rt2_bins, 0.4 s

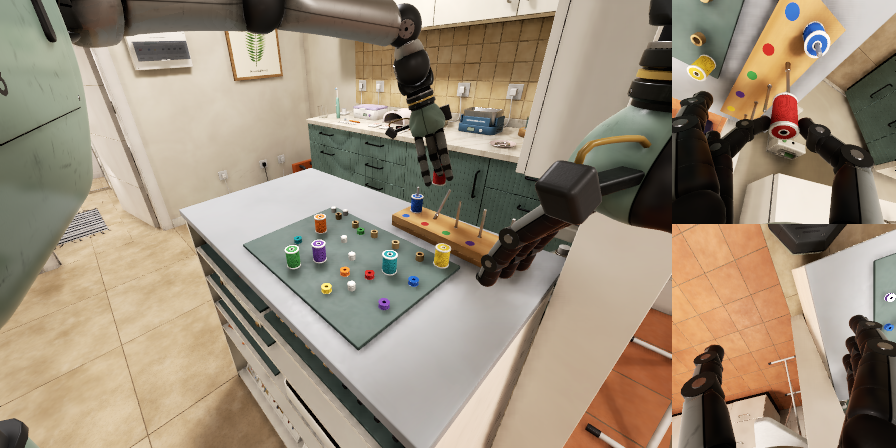R 446 -190 245, 0 0 -100, 0 100 0, 126, tips 0 -75 145, 23 74 147, 0 74 147, -23 74 147. L 732 268 175, 23 -27 -94, 71 70 -3, 26, tips 0 23 145, 23 -78 145, 0 -21 146, -23 -78 145. Base. Camera 211 -253 422, 36 79 -49, 90 -44 -5

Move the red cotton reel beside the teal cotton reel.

0 128 128 128 128 128 128 0 128 128 128 128 128 128 128 128 128 128 128 128 100 125 114 128 128 128 233 128 128 128 128 128 128 128 128 128 128 128 128 128 128 128
